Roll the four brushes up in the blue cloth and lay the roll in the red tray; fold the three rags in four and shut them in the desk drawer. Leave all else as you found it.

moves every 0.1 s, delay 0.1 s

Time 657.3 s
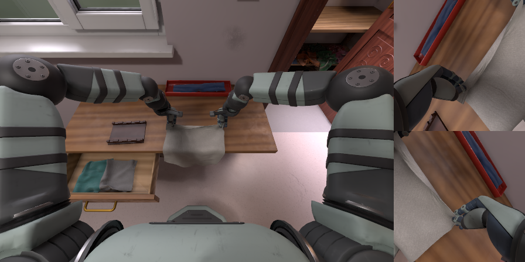C558 R526642348500594466486533593000t513541603i520544606m502538604r490538602e574552304 L471642347500594466481467408000t513460601i516450605m503453604r489455602e426546302 E500557

R500499523506500500500 L500499523506500500500
R500499523506500500500 L500499523506500500500e504511505
R500499523507500500500 L500499523506500500500e505511505
R500499523507500500500 L500498524506500500500
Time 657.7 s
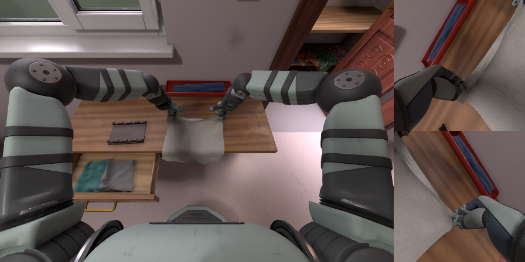C558 R526642360499597476486524596000t513540603i520544606m502538604r490538602e571554305 L471642359500597476481476405000t513460601i516450605m503453604r489455602e428549304 E500557

R500498524506500500500 L500497524506500500500
R501498524506500500500 L500497523507500500500
R500498523506500500500 L500497523507500500500
R500497522506500500500 L500497522506500500500
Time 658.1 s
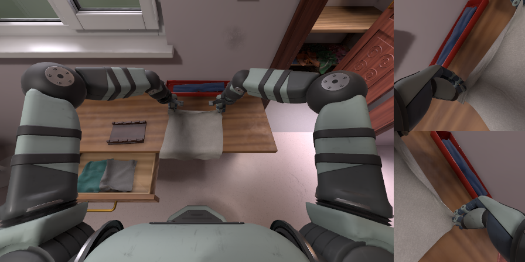C558 R526641371500599485486515598000t513540603i520544606m502538604r490538602e568556307 L471642370500599484481485403000t513460601i516450605m503453604r489455602e431552305 E500557

R500496521506500500500 L500496521506500500500
R500495520506500500500 L500495519506500500500
R500494518506500500500 L500494518506500500500
R500491516506500500500 L500491517506500500500
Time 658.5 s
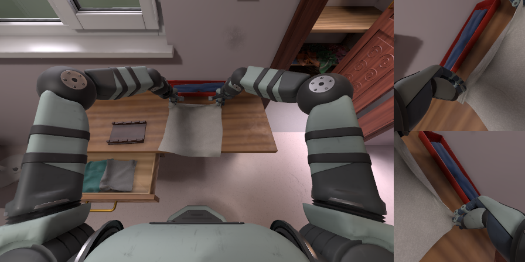C558 R526640381500600493486507599000t513540603i520544606m502538604r490538602e564559308 L471641380500600493481493402000t513460601i516450605m503453604r489455602e434554307 E500557

R500490514506500500500 L500489514505500500500
R500492508 L500492508504500500500
R500496502
hold
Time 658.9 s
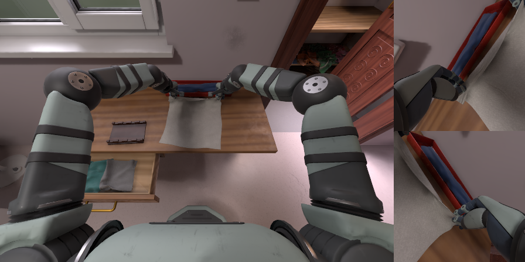C558 R526637388500600500486500599000t513540603i520544606m502538604r490538602e562559308 L471637387500600500481500402000t513460601i516450605m503453604r489455602e436555307 E500557

hold
hold
R500499507 L500499500
R500499515 L501499501
R500499514t503524487 L501499501499500500500
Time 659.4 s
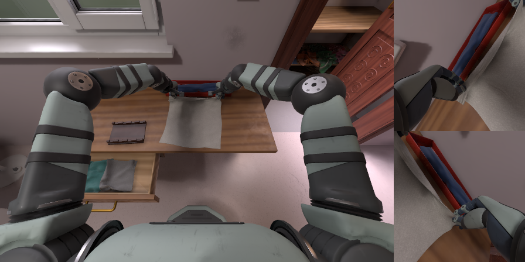C558 R526637389500600500486500599000t513540603i520544606m502538604r490538602e561560309 L471637387500600500481500402000t513460601i516450605m503453604r489455602e436555307 E500557

R500497509 L500498500
R500494502 L499495497
R499491494 L500492494500501499500
R500486488 L499488489
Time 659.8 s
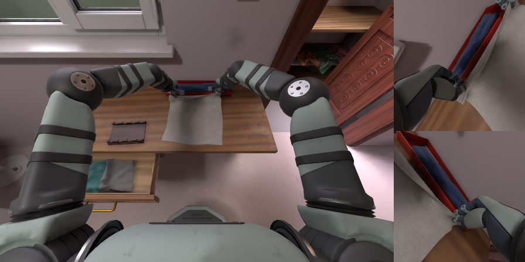C558 R525636393500600500486500599000t513540603i520544606m502538604r490538602e557562309 L471637387500600499481499402000t513460601i516450605m503453604r489455602e437555307 E500557

R500481483 L498484485
R499480480 L498483482
R498480478e514485494 L498484481
R498484478 L498487481
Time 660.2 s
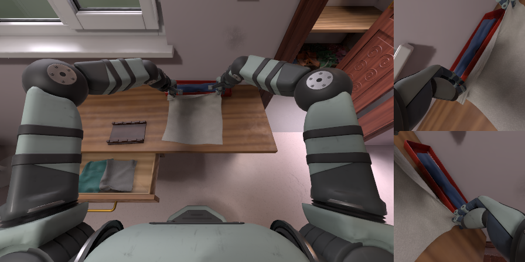C558 R525630389500600500486500599000t513540603i520544606m502538604r490538602e562554307 L470632383501600500480500402000t513460601i516450605m503453604r489455602e432549304 E500557

R499487479 L498489482
R499490479 L498491482e490493495
R498491478 L498493482e490494495
R498493477 L499494481e491494494
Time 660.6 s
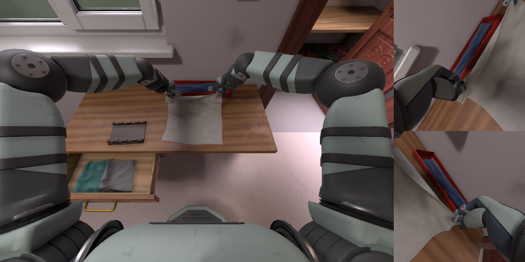C558 R524623379500600500486500599000t513540603i520544606m502538604r490538602e568548304 L469626375500600500480500402000t513460601i516450605m503453604r489455602e427543301 E500557

R498494477 L499495480
R499495476 L498495479
R499496477 L498496480
R499498485 L499498487
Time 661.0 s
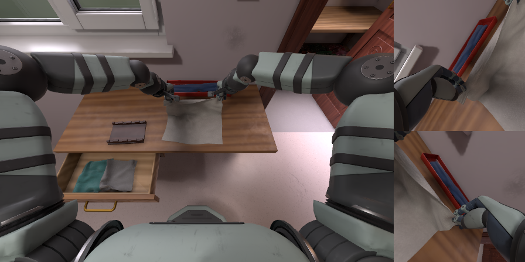C558 R523621370500600500486500599000t513540603i520544606m502538604r490538602e572544301 L469624367500600500480500402000t513460601i516450605m503453604r489455602e423539298 E500557

hold
L500500500
hold
hold
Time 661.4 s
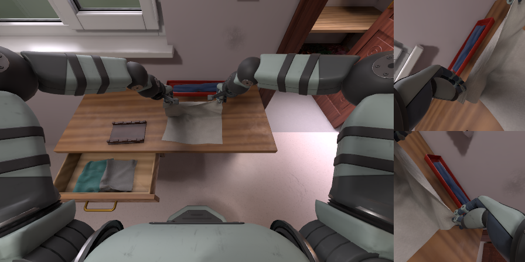C558 R523621366500600500486500599000t513540603i520544606m502538604r490538602e574543300 L469624364500600500480500402000t513460601i516450605m503453604r489455602e422538297 E500557

hold
R500498498
hold
R500499498
